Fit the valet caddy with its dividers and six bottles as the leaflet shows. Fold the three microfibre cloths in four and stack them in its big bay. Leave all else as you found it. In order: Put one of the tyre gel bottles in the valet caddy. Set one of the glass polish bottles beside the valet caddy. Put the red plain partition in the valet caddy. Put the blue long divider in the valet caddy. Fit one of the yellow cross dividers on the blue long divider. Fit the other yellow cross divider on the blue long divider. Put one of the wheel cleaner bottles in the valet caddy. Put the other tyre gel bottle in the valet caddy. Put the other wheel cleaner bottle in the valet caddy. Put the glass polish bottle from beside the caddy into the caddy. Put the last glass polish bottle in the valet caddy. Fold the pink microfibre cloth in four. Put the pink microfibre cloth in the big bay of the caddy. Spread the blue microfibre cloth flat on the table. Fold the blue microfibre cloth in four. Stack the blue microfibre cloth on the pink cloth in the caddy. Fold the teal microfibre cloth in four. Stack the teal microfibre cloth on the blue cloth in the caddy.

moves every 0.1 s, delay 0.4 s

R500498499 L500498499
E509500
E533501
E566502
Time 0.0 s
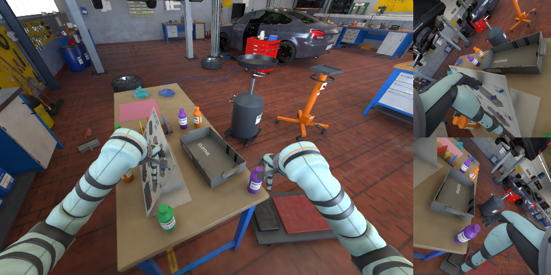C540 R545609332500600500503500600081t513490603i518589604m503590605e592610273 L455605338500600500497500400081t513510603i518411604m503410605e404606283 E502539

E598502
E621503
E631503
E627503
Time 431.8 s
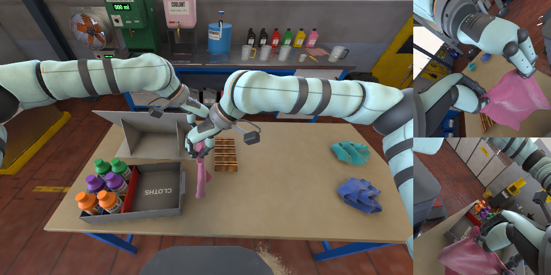C546 R492585315500600499400500493000t515537601i517551605m504548604e587545308 L491585339500600500400500494000t514461601i517450606m503451605e404535305 E500545

hold
hold
hold
hold
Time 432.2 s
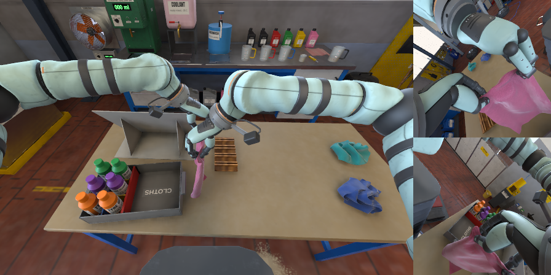C546 R492585315500600499400500493000t515537601i517551605m504548604e587545308 L491585339500600500400500494000t514461601i517450606m503451605e404535305 E500545

hold
R497500498 L497500498
R493502497 L493502498
R489503496500499500500 L490504497500499500500
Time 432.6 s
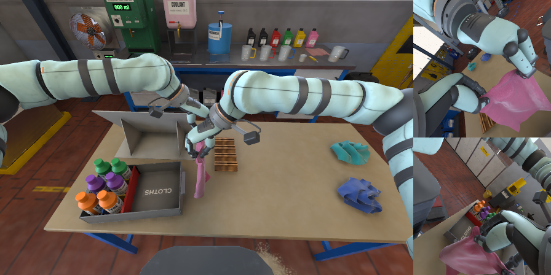C546 R492585315500600499400500493000t515537601i517551605m504548604e587545308 L491585339500600500400500494000t514461601i517450606m503451605e404535305 E500545

R487503496 L487505497
R486503496 L486505497500499500500
R486504496501499500500 L486505497
R486504496 L486506497500499500500
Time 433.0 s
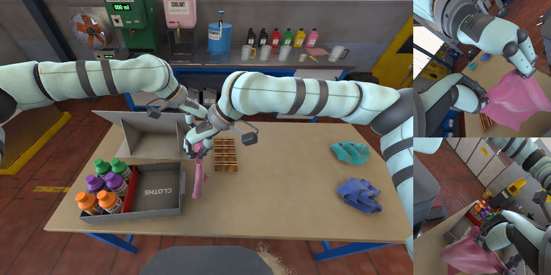C546 R491585315500600499400500493000t515537601i517551605m504548604e585545308 L489586338500600500400500494000t514461601i517450606m503451605e402535304 E500545

R486504495 L487506497
R486504496 L487505497
R486504496 L486505498500499500500
R485504496 L485505498
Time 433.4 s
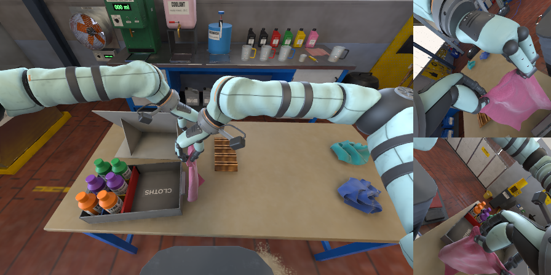C546 R485588314501600500400501492000t515537601i517551605m504548604e580546310 L484589337500600500400500493000t514461601i517450606m503451605e398537302 E500545

R485504497 L485505498
R486504497 L486504498
R486504496 L486504498
R486504497 L486505498
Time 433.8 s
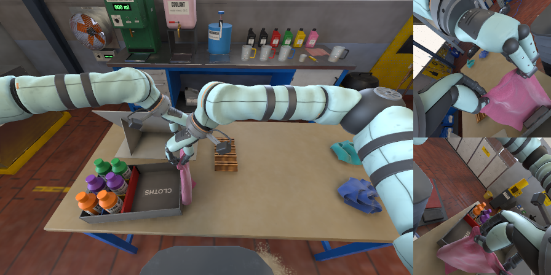C546 R479590313501600500400501492000t515537601i517551605m504548604e574547312 L478592337500600500400500492000t514461601i517450606m503451605e393539299 E500545

R486504497 L486505498
R487504497 L486505498
R487505497 L486505498
R487506497 L487506498
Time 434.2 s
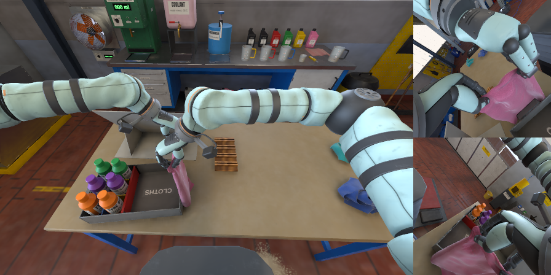C546 R472593312501600500400501492000t515537601i517551605m504548604e568549314 L471594336500600500400500491000t514461601i517450606m503451605e388540295 E500545

R487506497 L487506498e493502494
R487506497 L487506498e495501495
R488506497 L487507498
R488507497 L488507498
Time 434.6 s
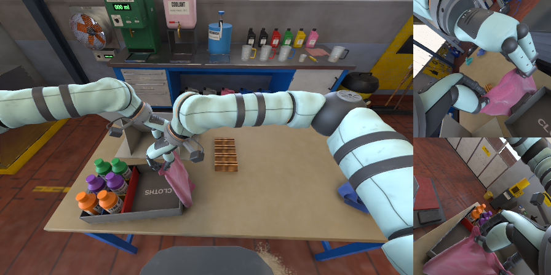C546 R465596312501600500400501492000t515537601i517551605m504548604e560551315 L464598335500600500400500491000t514461601i517450606m503451605e383543291 E500545

R488507497 L488507498
R488507497 L488508499
R488507497 L488508499
R489508497 L488508498
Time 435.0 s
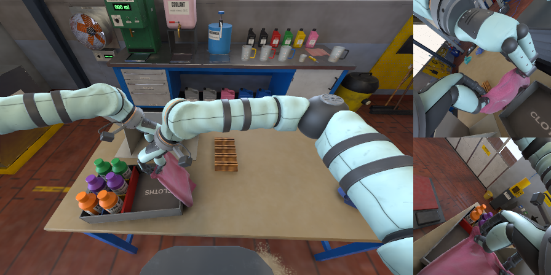C546 R460599311501600500400501492000t515537601i517551605m504548604e556553315 L458601335500600500400500491000t514461601i517450606m503451605e381543288 E500545

R489508497 L489508498
R488508497 L489508498
R488508497 L488508498
R489507497 L488508499
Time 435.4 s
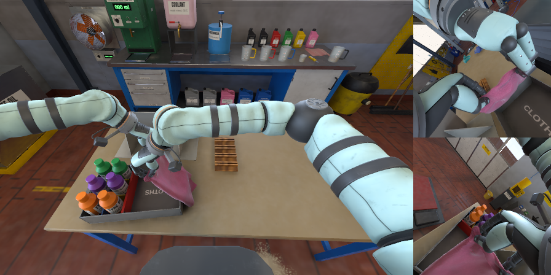C546 R454603311501600500400501492000t515537601i517551605m504548604e550555314 L452605334500600500400500491000t514461601i517450606m503451605e378545285 E500545

R489507497 L488508498
R488508497 L489508498
R488508497 L489508499
R489507497 L488507499
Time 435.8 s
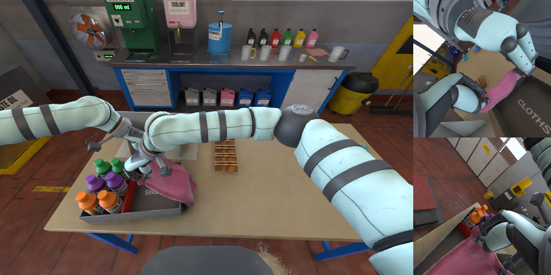C546 R448607310501600500400501492000t515537601i517551605m504548604e544558313 L447609334500600500400500491000t514461601i517450606m503451605e376547282 E500545

R489507497 L488508498
R488508497 L489508498
R489509497 L489509498
R490509497 L489509499
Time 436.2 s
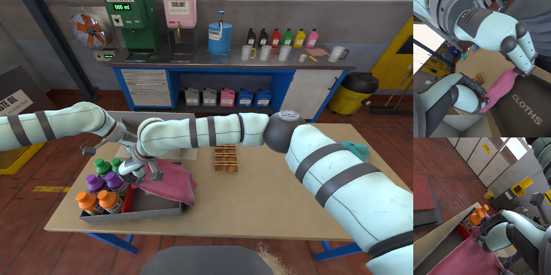C546 R442612310501600500400501492000t515537601i517551605m504548604e537562312 L440614333500600500400500491000t514461601i517450606m503451605e374549279 E500545

R490509497 L490509499
R491508497 L492509498
R493507498e490501496 L493508499
R495505498e491497497 L495505499e500500501
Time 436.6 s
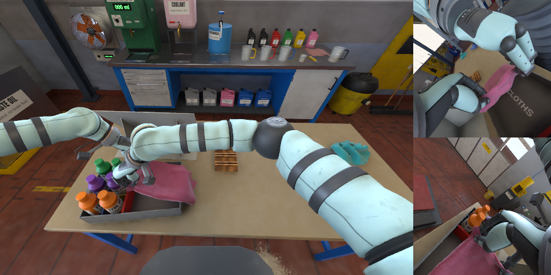C546 R438616310501600500400501492000t515537601i517551605m504548604e533564310 L436618333500600500400500491000t514461601i517450606m503451605e373550277 E500545

R497503498e493496498 L497503499
R499501498e496497499 L499501499
hold
hold
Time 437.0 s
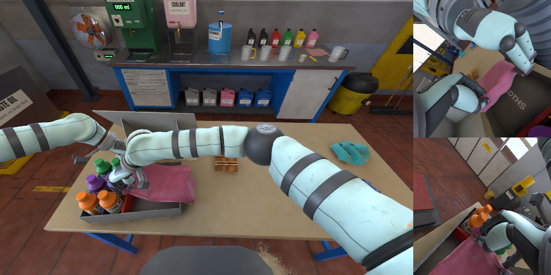C546 R433620309501600500400501492000t515537601i517551605m504548604e529566308 L431622333500600500400500491000t514461601i517450606m503451605e372552276 E500545

hold
hold
hold
hold
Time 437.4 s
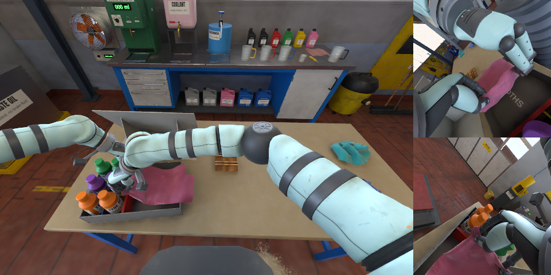C546 R432622309500600500400500492000t515537601i517551605m504548604e527564307 L430624332500600500400500491000t514461601i517450606m503451605e372552275 E500545

hold
hold
hold
hold
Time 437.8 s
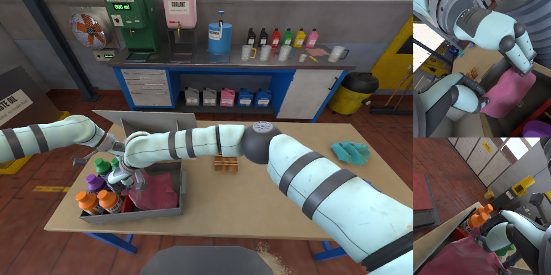C546 R432621309500600500400500492000t515537601i517551605m504548604e527564307 L430623332500600500400500491000t514461601i517450606m503451605e372552275 E500545

hold
R504492498 L504492500
R507485499 L507485500
R510480499 L510480500
R513477499 L512476501
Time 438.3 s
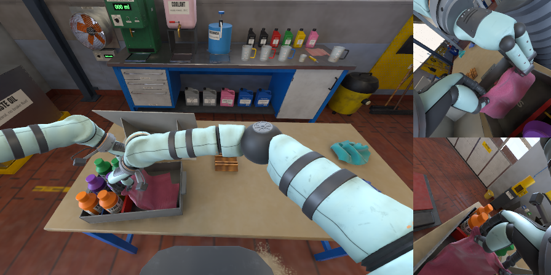C546 R432621309500600500400500492000t515537601i517551605m504548604e527564307 L430623332500600500400500491000t514461601i517450606m503451605e372552275 E500545

R514475499 L513473501
R514474499500499500500 L514473501
R515474499 L514473501
R517475499 L516473501
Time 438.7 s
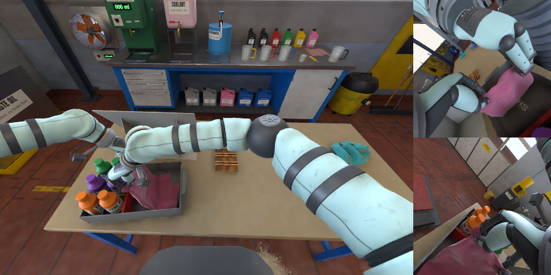C546 R435615309500600500400500492000t515537601i517551605m504548604e530561309 L433617333500600500400500491000t514461601i517450606m503451605e372550276 E500545

R519477499 L518475501
R521478499 L521477501
R523480500 L523479501e510491513
R524482500 L524480502
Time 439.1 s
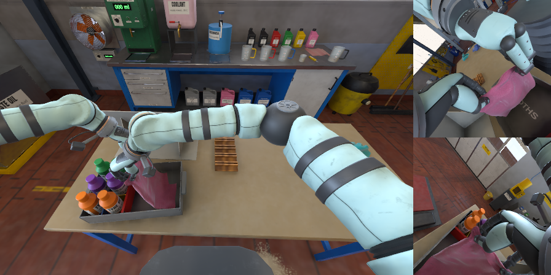C546 R442603310500600501400500491000t515537601i517551605m504548604e538553313 L439605333500600500400500491000t515461601i517450606m503451605e374544278 E500545

R525483500 L525481502
R525484500 L525483501
R525483500500500500500 L525483501
R525484500 L526483502500500500500
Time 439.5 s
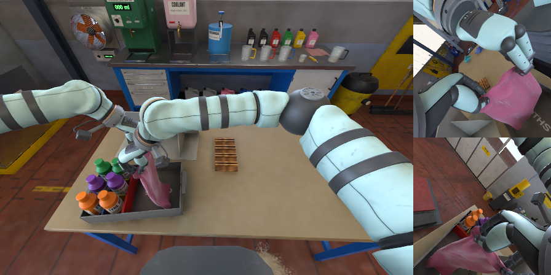C546 R450596311500600501400500491000t515537601i517550605m504548604e545549314 L447597334500600500400500491000t515461601i518450606m503451605e376542281 E500545

R526486500 L527485502
R528489500 L528488501
R529494500499501500500 L529492501500501500500
R529498500 L530496501e520495517
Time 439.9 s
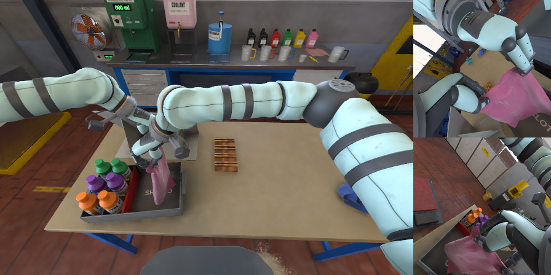C546 R461590311500600501400500491000t515537601i517551605m504548604e556545315 L458590335500600500400500492000t515461601i518450606m503451605e380539286 E500545

R529502499500501500500 L530500500500501500500e519498516
R528506499500502500500 L529504500
R526510499 L527509500501501500500
R523516498 L525514499
